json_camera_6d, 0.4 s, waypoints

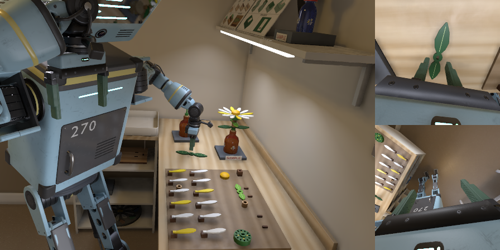R -236 -41 642, -7 93 36, -56 27 -79, 110. L 25 116 1584, -9 93 36, -18 34 -92, 40. Base. Camera 733, 7 -93 -36
{"right": {"position": [-0.236, -0.041, 0.642], "rotation": [0.828, 0.258, -0.497, -0.556, 0.266, -0.788], "gripper": 0.110}, "left": {"position": [0.025, 0.116, 1.584], "rotation": [0.980, 0.145, -0.135, -0.178, 0.344, -0.922], "gripper": 0.040}, "base": [0.000, 0.000, 0.000]}

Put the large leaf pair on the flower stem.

{"right": {"position": [-0.236, -0.041, 0.643], "rotation": [0.828, 0.258, -0.497, -0.556, 0.266, -0.788], "gripper": 0.110}, "left": {"position": [0.023, 0.149, 1.596], "rotation": [0.980, 0.146, -0.135, -0.178, 0.344, -0.922], "gripper": 0.040}, "base": [0.000, 0.000, 0.000]}
